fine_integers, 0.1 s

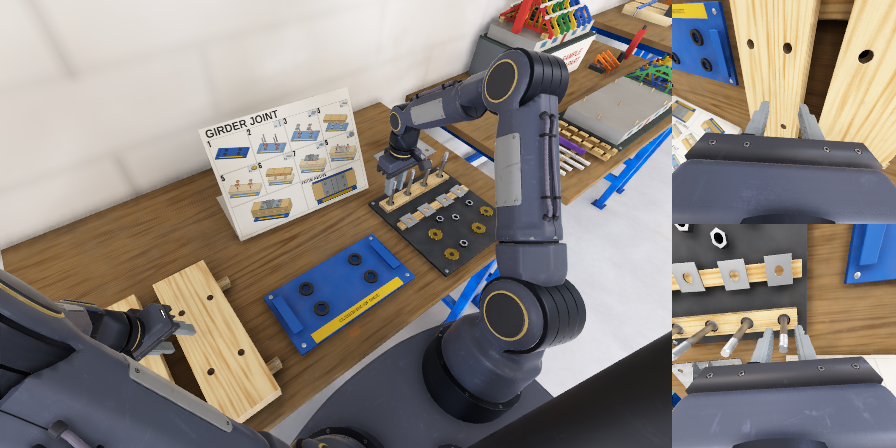R 518 -387 75, 0 0 -100, 0 100 0, 30. L 429 252 96, 11 -42 -90, 5 91 -42, 42. Base. Camera 43 192 760, 51 -41 -76, -59 -80 3
51840,-38677,7526,-16,-31409,62,2994,42879,25155,9648,324,29515,-6565,4191,0,0,0

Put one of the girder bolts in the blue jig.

51853,-38689,7551,122,-31445,-59,0,42891,25153,9644,325,29515,-6566,4191,0,-1,0
